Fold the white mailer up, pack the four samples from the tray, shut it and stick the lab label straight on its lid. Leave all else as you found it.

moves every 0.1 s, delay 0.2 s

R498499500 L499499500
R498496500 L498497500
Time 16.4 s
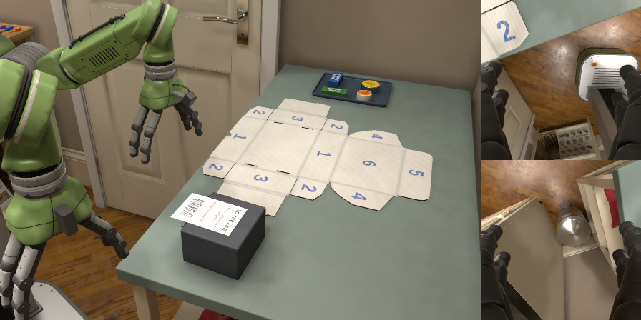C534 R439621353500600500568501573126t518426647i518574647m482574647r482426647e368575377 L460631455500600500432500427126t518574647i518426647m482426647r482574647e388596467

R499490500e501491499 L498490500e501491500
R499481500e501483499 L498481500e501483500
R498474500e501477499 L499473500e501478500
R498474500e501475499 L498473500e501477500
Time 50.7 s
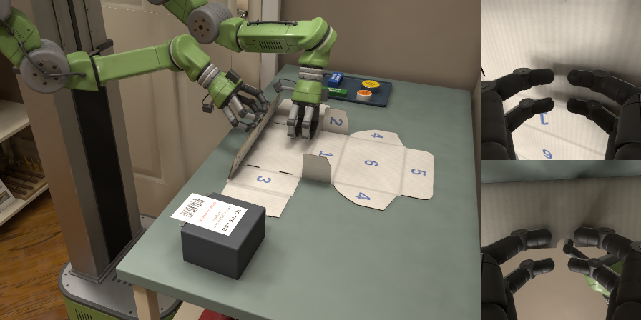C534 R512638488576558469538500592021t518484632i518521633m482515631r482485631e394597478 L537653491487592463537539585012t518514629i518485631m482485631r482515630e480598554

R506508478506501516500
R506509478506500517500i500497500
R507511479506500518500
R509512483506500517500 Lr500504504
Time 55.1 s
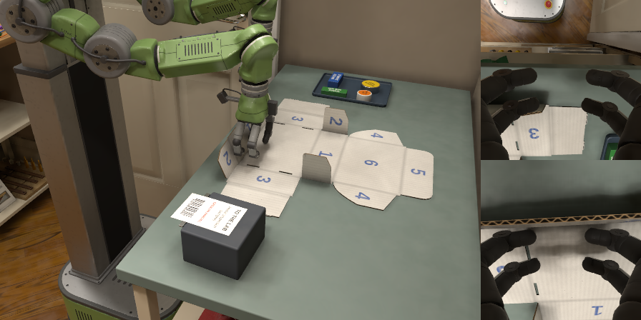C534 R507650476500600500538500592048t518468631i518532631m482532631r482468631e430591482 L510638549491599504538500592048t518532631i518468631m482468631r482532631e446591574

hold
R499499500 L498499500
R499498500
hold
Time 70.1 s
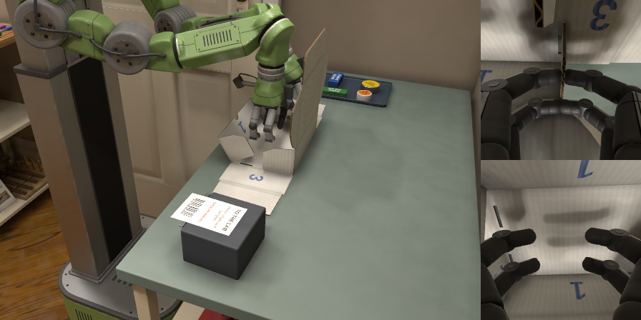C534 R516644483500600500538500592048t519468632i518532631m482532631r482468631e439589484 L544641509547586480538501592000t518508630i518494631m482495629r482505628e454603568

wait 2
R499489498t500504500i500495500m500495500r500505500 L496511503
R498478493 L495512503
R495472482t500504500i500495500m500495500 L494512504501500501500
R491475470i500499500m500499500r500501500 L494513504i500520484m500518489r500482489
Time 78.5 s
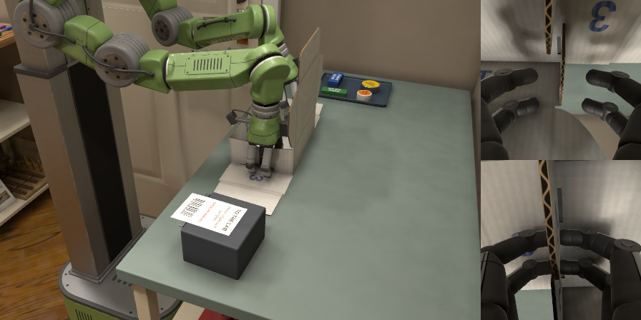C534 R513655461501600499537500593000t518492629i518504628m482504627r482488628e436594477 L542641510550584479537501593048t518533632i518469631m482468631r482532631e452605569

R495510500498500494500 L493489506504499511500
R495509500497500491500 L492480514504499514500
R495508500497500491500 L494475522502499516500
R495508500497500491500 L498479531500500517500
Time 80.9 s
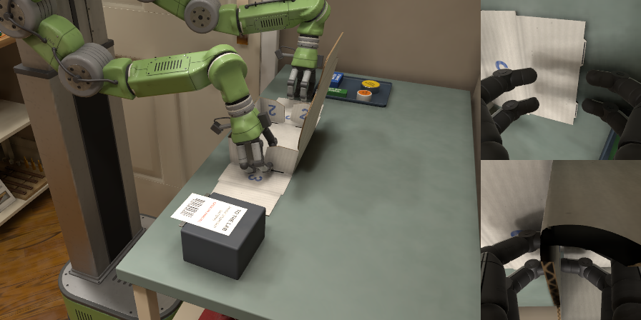C534 R513654461537592486536500593000t519492626i518505626m482504630r482490629e415602482 L543652545489595471534531589048t518532631i518468631m482468631r482532631e473596571

L496502490t500499500
L496502493500501500500
Lr500499500
L498501496498500501500t501496500
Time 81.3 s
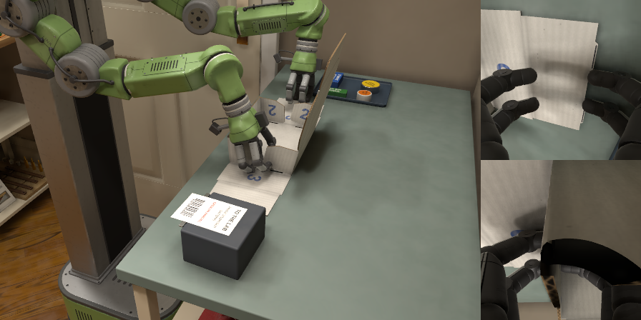C534 R513654461538591485537500593000t519492626i518505626m482504630r482490629e413602483 L542653542489595472534530589050t518534630i518468631m482468631r482533631e473596571

L498498497492500503500
L498496499486500505500t500495500r500497500
L498493500483499506500t500494500
L499492500481499507500
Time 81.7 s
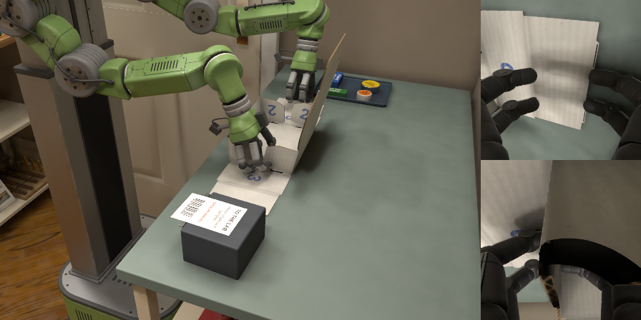C534 R512654461538591485536500593000t519492626i518504626m482504630r482490629e413602483 L542652542487593467535536587051t519535631i518468631m482468631r482534631e473596571

R496510500500500499500 L499490499481500507500t500494499r500496499
L498489498482500507500t500493499r500496499
L498487496483499506500
L498486495484499505500t500493499r500496499
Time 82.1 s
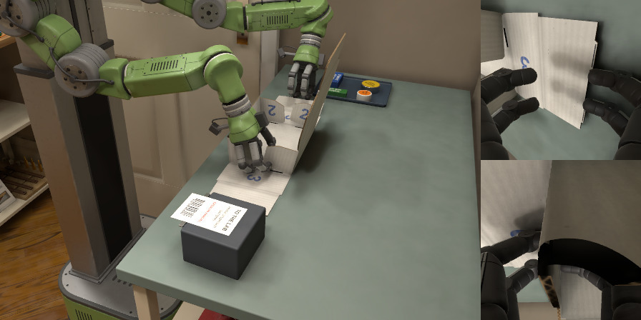C534 R512654461538591485536500593000t519492626i518504626m482504630r482490629e412602483 L542648543478581446530558576050t519534631i518468631m482468631r482533631e478594575

L497486493487500505500
L496487491489500504500r500498500
L496488490490500504500t499496501r500499501
L496489490492500503500r500501502
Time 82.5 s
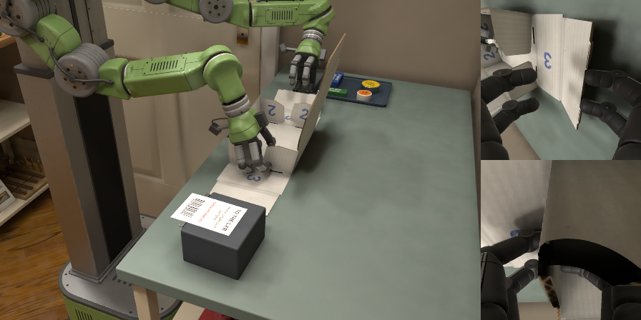C534 R512654461538591485536500593000t519492626i518504626m482504630r482490629e412602483 L542642542473568432525573563046t519530629i518468631m482468631r482529629e482590578

L495490487498500501500t499499503r500502503
L494491484505500498500t500501503r500503503
L493493482511500497500t500503503r500504503
L493495483514500495500r500505502e484504489
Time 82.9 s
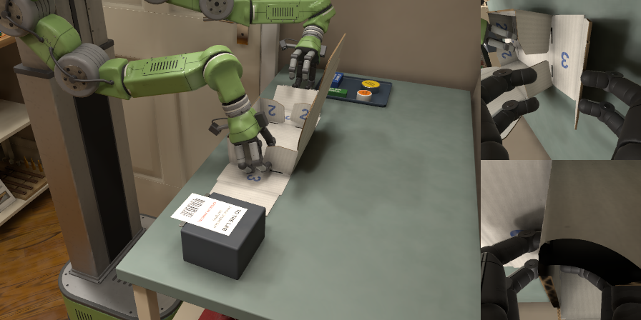C534 R512654461538591485536500593000t519492626i518504626m482504630r482490629e412602483 L540637539472564428523577559043t518527630i518468631m482468631r482528629e482588578

Re495504501 L498500498515500495500t500504502r500506502e489505493
L504506514515499495500r500506502
L508519523515499495500t501503501
L507531522516500494500t501501499r500500499
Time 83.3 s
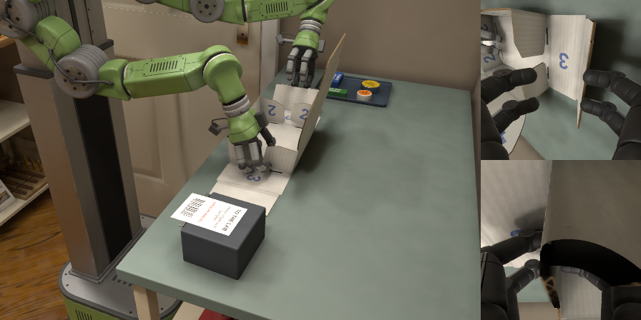C534 R512654461539591485536500593000t519492626i518504626m482504630r482490629e413603483 L540636537477579442529562573046t518530632i518468631m482468631r482532631e477589574

L504536513517500494500t500501499r500498499
L500532502516500494500
L496520489513500495500t500500499
L492507480509500496500
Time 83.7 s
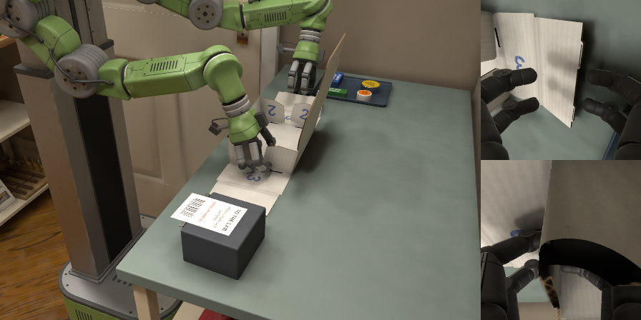C534 R512654461539591485536500593000t519492626i518504626m482504630r482490629e412603483 L543648544484591461533542585048t519532631i518468631m482468631r482533631e476594573

L491489474501500499500
L490475472494500502500
L490468471492500503500
L488470469494500502500
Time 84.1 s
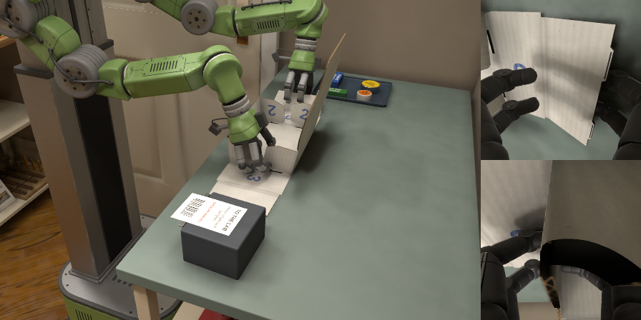C534 R512654461539591485536500593000t519492626i518504626m482504630r482490629e412603483 L540649536488594468534534588048t519532631i518468631m482468631r482532631e472596570

L487472466
L487474464500500500500r500499499
L489480468502500500500t499499500
L491487474503500500500
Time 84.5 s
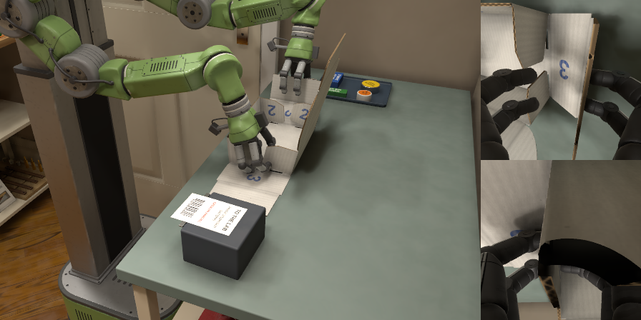C534 R512654461539591485536500593000t519492626i518504626m482504630r482490629e412603483 L534637524486592463533540585049t519533630i518468631m482468631r482533631e470592568

L494494484
Lt500498500
hold
L500500500
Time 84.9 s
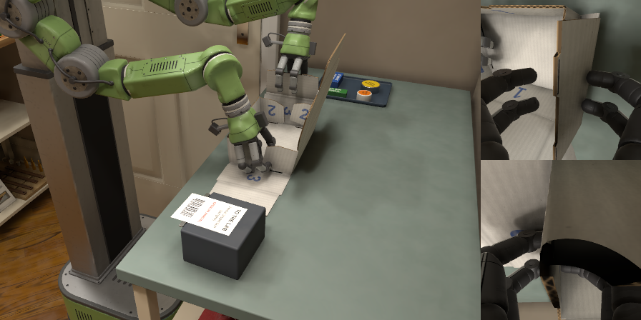C534 R512654461539591485536500593000t519492626i518504626m482504630r482490629e412603483 L531632515487593466534537587049t518533630i518468631m482468631r482532630e470589565

L500499501
L504496512501500499500
L509493525502500499500
L515491539503500499500t501499500
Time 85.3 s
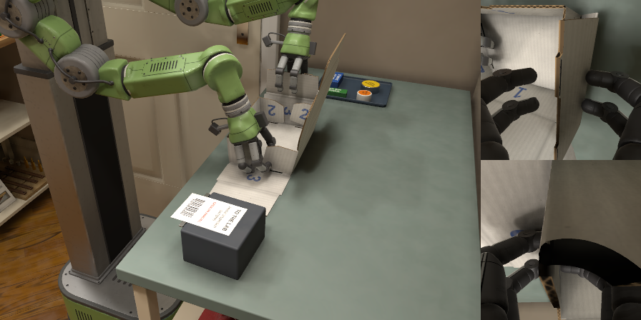C534 R512654461539591485536500593000t519492626i518504626m482504630r482490629e412603483 L531631516486593466534537587048t518532630i518468631m482468631r482532630e470589565

L518492548504500499500
L519495553505500498500
Re495502501 L519500554505500498500t500501500e511500511
L519506553504500499500
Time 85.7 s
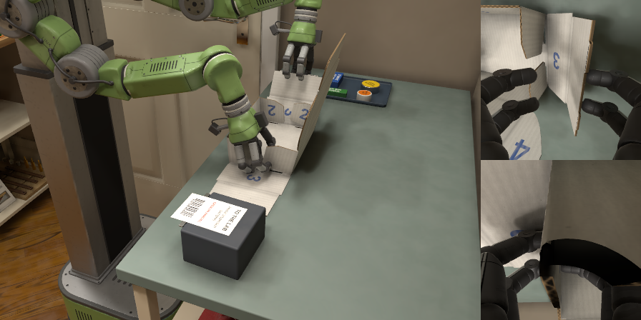C534 R512654461539591485536500593000t519492626i518504626m482504630r482490629e412603483 L538628532488594469534533588047t519531631i518468631m482468631r482532630e472586568

L517515548
L510529529500500500500
L501537505498500500500
L492524478495500501500
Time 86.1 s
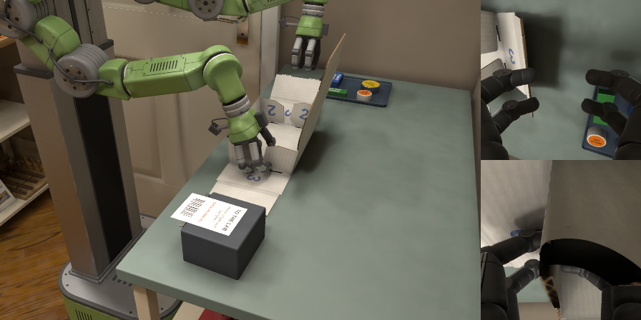C534 R512654461539591485536500593000t519492626i518504626m482504630r482490629e412602483 L546632553489596473535529589048t519532631i518468631m482468631r482532630e477586573

L485502459492500502500
L482483451492500503500
L482477451493500503500
L482480450494500502500
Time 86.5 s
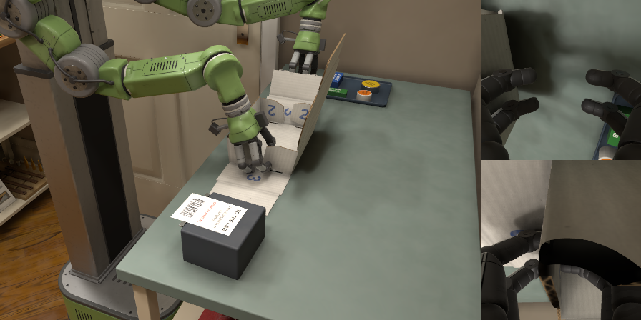C534 R512654461539591485536500593000t519492626i518504626m482504630r482490629e412602483 L542639543486593465534538586048t519532631i518468631m482468630r482532630e475591572

L482488449493500502500
L484499455491500503500
L487508464489500504500
L490514473488500505500
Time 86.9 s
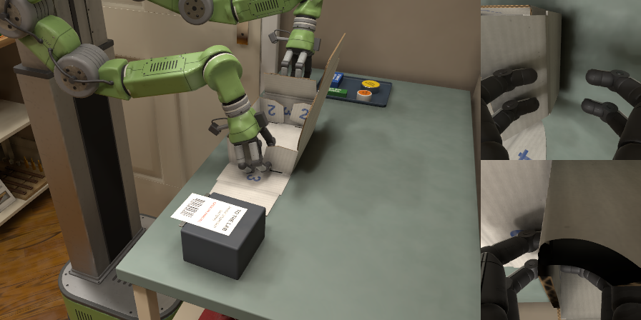C534 R512654461539591485536500593000t519492626i518504626m482504630r482490629e412602483 L534632523484589457532546583048t519532631i518468631m482468630r482532630e471589569

L492514478489500504500
L494513482495500501500
L494512484503500499500i500498501
L495512487511500496500i500497501m500499501
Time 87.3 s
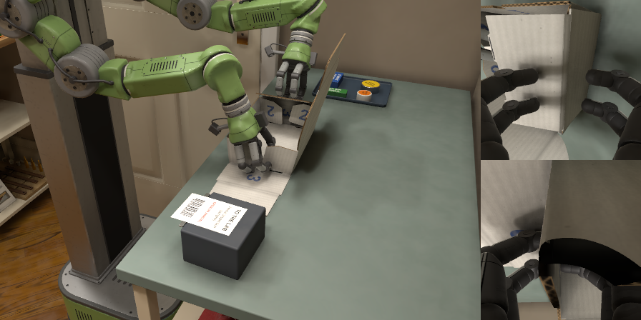C534 R512654461539591485536500593000t519492626i518504626m482504630r482490629e412602483 L530637512478580444529560575046t519532631i518470630m482469630r482532630e470592568

L496511491516500494500i500497501
L498511496518500493500m500500501
L499512498519500493500r500500501
L499514499519499493500i500501500
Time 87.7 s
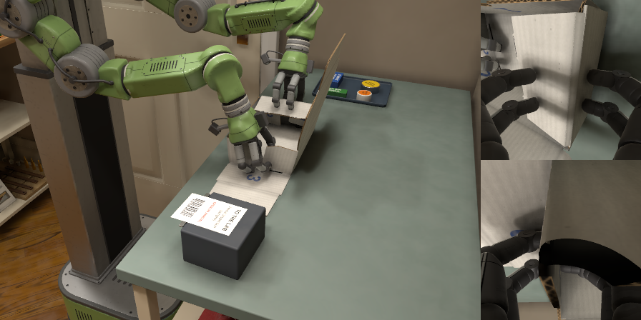C534 R512654461539591485536500593000t519492626i518504626m482504630r482490629e412602483 L529641508483589458533546583050t519533630i518467630m482468630r482532630e469593565

L499516499518499494500t499499500
L499512499512500496500t499499500
L500506500r500499500
Lt500498500
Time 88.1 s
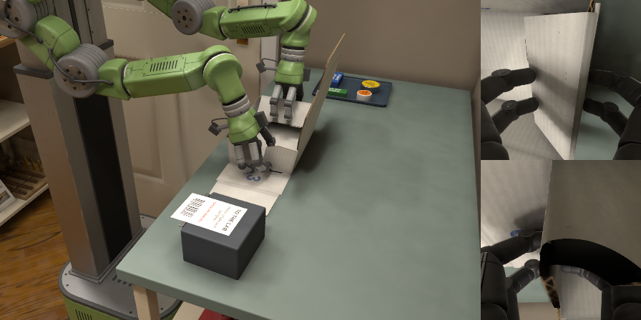C534 R512654461539591485536500593000t519492626i518504626m482504630r482490629e412602483 L529646508492598480535521591050t518533630i518467630m482467630r482533631e468594561

hold
L500503501501500499500t500497501i500504500m500504500r500496500
L501504502500498492500t500496500i500507498m500508498r500493498
L503505504500497485500
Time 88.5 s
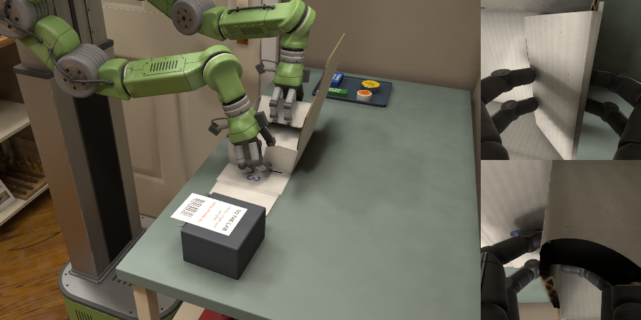C534 R512654461538591485536500593000t519492626i518504626m482504630r482490629e413602483 L529647508493598481536520591049t518533631i518467630m482467630r482533631e468594560

L504505505499497481500i500507499
L506506505499497480500m500505499r500496499
L508506505500497480500
L509507506502498480500i500508501m500501500r500498500
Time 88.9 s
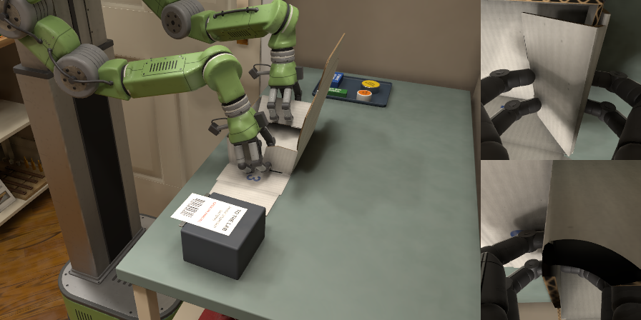C534 R512654461539591485537500593000t519492626i518505626m482504630r482490629e413602483 L530647509513597479536515592048t518531631i518466628m482471629r482529630e461598564

L510507507502498480500
L510508508502498481500m500501500
L511508508501499481500
L511507507501500481500i500515498m500502500r500499499
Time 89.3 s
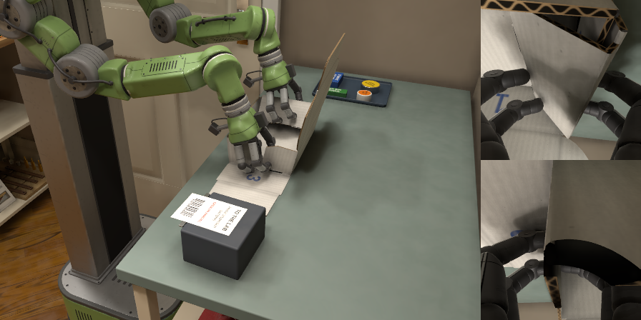C534 R512654461539591485537499593000t519492626i518505626m482504630r482490629e413602483 L533646509539589477536508593052t518529631i518461629m482473629r482527630e451602570

L510506507500499482500t500499499i500516498m500504499r500498499
L507507506500499488500i500516498r500497499
Lt500498499i500517498m500503499r500497499
Li500517498m500503499r500497499
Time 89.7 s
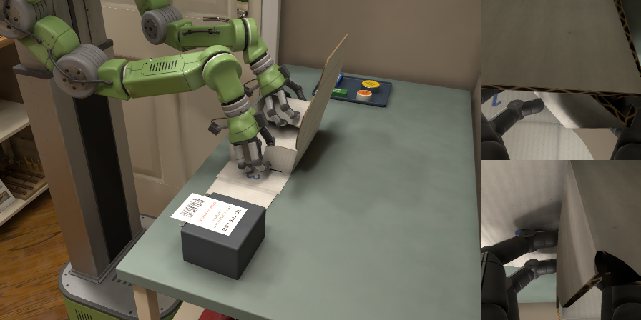C534 R512654461539591485537499593000t519493626i518505626m482505630r482490629e413602483 L536646509558577475536502593051t518528630i518461629m482474629r482526629e444606575

R502501500500500500500 L502501500500500500500t500498500i500518498m500503499r500496499
Lt500497500i500519498m500503499r500495499
Li500518497m500503499r500494498
Lt501495498i500518496m500503499r500492497
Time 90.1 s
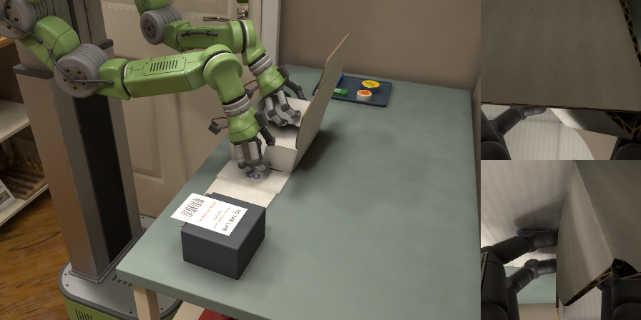C534 R512653462538592486537499593000t519492627i518505627m482504630r482490629e413602483 L536646509559577474536504593049t518528630i518463630m482477628r482526630e443606577

Lt501494498m500503499r500491497
Re497495500 Li500519495m500503499r500491496e499493501
R498503499t500508496i500485492m500485488r500514490 L501503503501500498500t500493498i500520495m500503499r500490496
R496506498499500498500t500508497i500486493m500486489r500513491 L501505505502500496500
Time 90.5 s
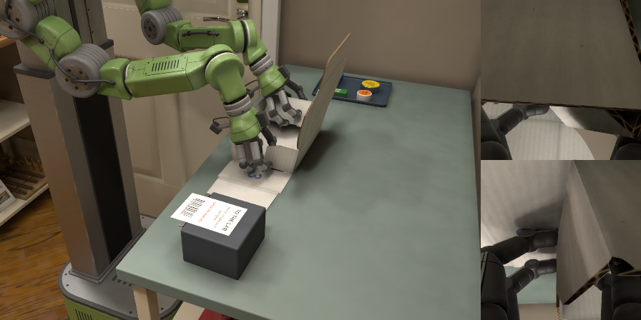C534 R513653461538591486536499593000t519492627i518505627m482504630r482490630e413602483 L537646509559576474537503593048t519528630i518464630m482480627r482526630e443606577

R495508497498500498500t500507497m500486490 L502507506502499495500i500521494
R494511497498500498500t500507498i500487494m500487490r500512492 L502508507503499495500m500504499
R493511497t500506498 L502511507502499496500
Ri500487495r500511492 L503515507502499497500t500496498
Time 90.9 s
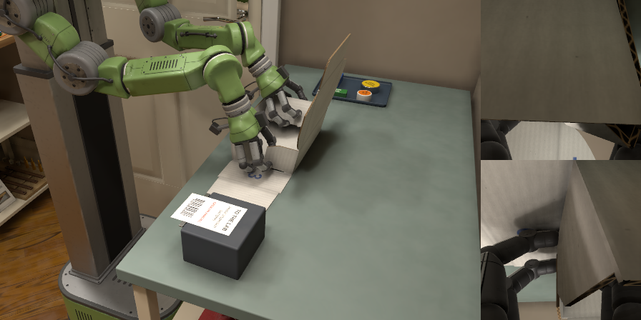C534 R513653461540591485536499593000t519493627i518506627m482505631r482490630e412601483 L537646509562574474537502593047t519526630i518463630m482479627r482525629e442605577

R494512497 L502516507502499498500
Lt500496499
L502515507503499499500
hold
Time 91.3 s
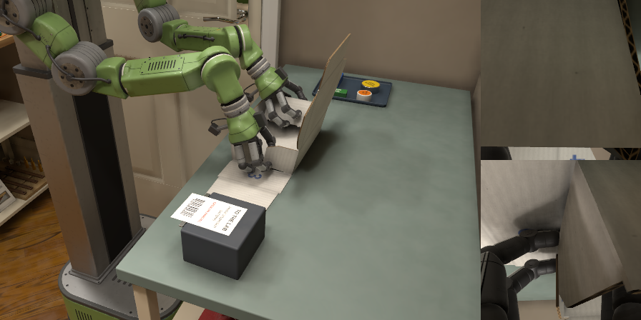C534 R513653461541590485537499593000t519493626i518507627m482505631r482490630e412601483 L537646509565571473537502593047t519526629i518463628m482479626r482524629e441605578

hold
R495512499499501503500 L504513506504502500500
R495513500501502506500 L506510505504504500500
R496513500502503508500t500505499i500487495m500488491r500511493 L507508503503505499500
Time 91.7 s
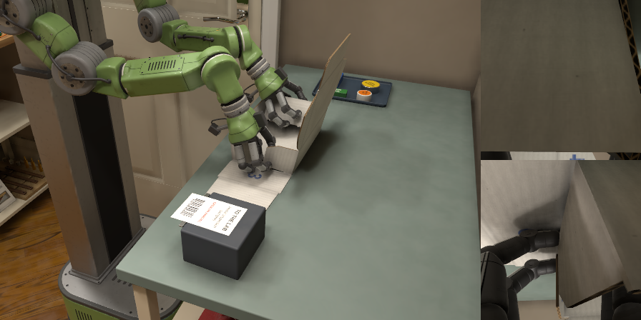C534 R512653461540590485537499593000t519493626i518506627m482505631r482490630e412601483 L538646509565571473537502593047t519526629i518463628m482479626r482524629e441605578

R496514501502503508500 L508506502503505499500
R497514502502502509500 L507505502
R497514502503502509500 L505505503503502499500
R497514502503503509500
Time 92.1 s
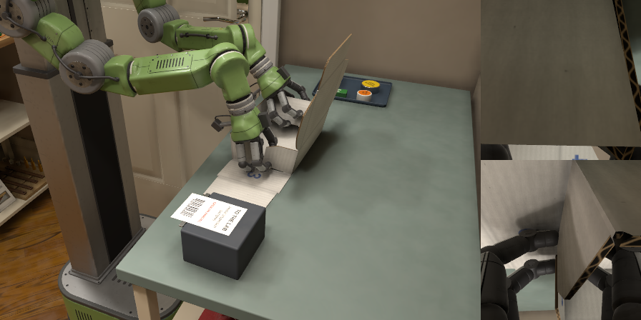C534 R512654462532594487541499591000t519493628i518506628m482505629r482490629e417600482 L539646509563572469543501590047t519526629i518463629m482480627r482525629e442605578

R497514502503503508500 L502506503m500503499
R497514502502502506500
hold
hold
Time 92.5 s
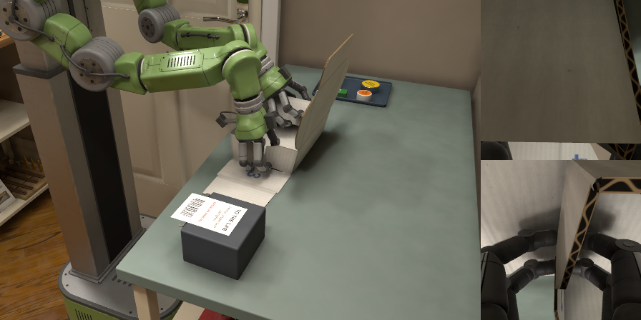C534 R512654462522597490543500590000t519492628i518505628m482505628r482489628e422598481 L539646509563572469543501590047t519526630i518463629m482481627r482525629e442605578

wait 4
Rt500510495i500485491m500484491r500515492 L502504503502502499500t500498499i500511498m500501499r500495498
Rt500510494i500484489m500483490r500516491 L502502502502503499500t500501500i500501500m500501500r500499500
L502500502503504499500i500500502m500499500r500501500
R497513501501501503500 L502498501t500502500i500499503m500498500r500502500
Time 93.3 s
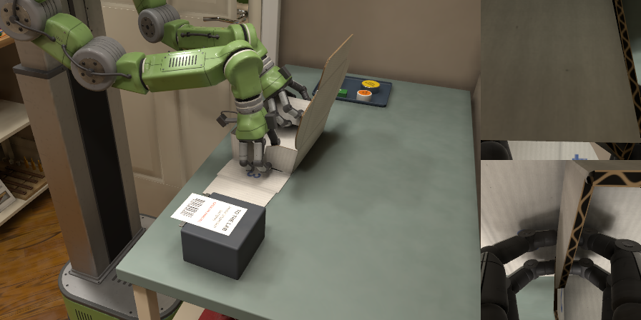C534 R512654462522597490543500590000t519492628i518505628m482505628r482489628e423598481 L539646509562571468544501590047t519526630i518463629m482481627r482525629e442605578

R497513500502501505500 L502499501502502499500t500502500i500499504m500497500r500502500
R497514500503501507500 Lt500503500i500499505m500496500r500503500
R497514500504501509500 Lt500507505i500499510m500488507r500508505
R497513500504500509500 Li500499512m500487508r500508506
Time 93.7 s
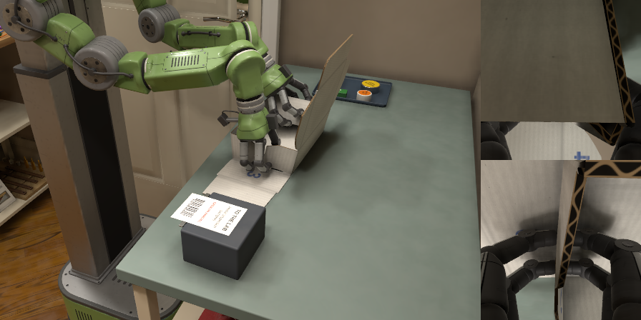C534 R512655463519598491544500590000t519492628i518505627m482505628r482490627e424597481 L540645509562572467547500588053t519528630i518459632m482479627r482527630e442605578

R497513500504500509500 Li500501510m500489507
R497513500504500509500 Li500503502m500493504
R497513500504500509500 Li500505496m500495503
R497513500504500508500 Li500506493
